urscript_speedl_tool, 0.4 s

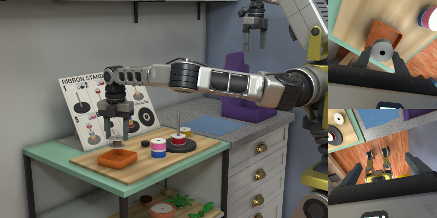R 366 167 1657, 0 100 0, 70 0 72, 110. L -161 431 1314, 0 100 0, 95 0 -30, 54. Base. Camera 1412, 0 25 97, 100 0 0

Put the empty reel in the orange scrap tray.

speedl(in_tool([0.000, 0.000, 0.000, 0.00, 0.00, 0.00]), a=5) # right
rq_move(0) # right
speedl(in_tool([0.001, -0.001, 0.110, 0.00, 0.00, 0.00]), a=5) # left
rq_move(136) # left
set_base([0.000, 0.000, 0.000])
